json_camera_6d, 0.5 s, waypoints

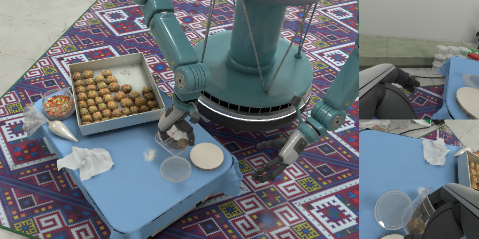R 9 66 1016, 39 70 60, -90 16 40, 30, tips 15 24 124, 21 68 125, 4 70 126. L 223 114 1028, -74 32 59, 24 -70 68, 95, tips 15 8 124, 21 -102 125, 4 -102 126. Camera 851, 2 -70 -72
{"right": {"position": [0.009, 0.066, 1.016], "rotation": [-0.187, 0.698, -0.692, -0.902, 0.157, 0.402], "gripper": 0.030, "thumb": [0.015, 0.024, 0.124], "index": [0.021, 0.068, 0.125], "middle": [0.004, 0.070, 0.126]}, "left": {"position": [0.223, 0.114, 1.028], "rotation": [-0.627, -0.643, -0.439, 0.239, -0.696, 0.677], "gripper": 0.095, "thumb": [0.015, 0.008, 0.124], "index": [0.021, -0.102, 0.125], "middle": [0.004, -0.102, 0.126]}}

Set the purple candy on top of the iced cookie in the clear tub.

{"right": {"position": [-0.017, 0.070, 1.006], "rotation": [-0.486, 0.618, -0.618, -0.727, 0.106, 0.678], "gripper": 0.015, "thumb": [0.016, 0.029, 0.123], "index": [0.021, 0.066, 0.125], "middle": [0.004, 0.067, 0.125]}, "left": {"position": [0.223, 0.114, 1.028], "rotation": [-0.628, -0.643, -0.439, 0.239, -0.696, 0.677], "gripper": 0.095, "thumb": [0.015, 0.008, 0.125], "index": [0.022, -0.102, 0.126], "middle": [0.004, -0.101, 0.125]}}
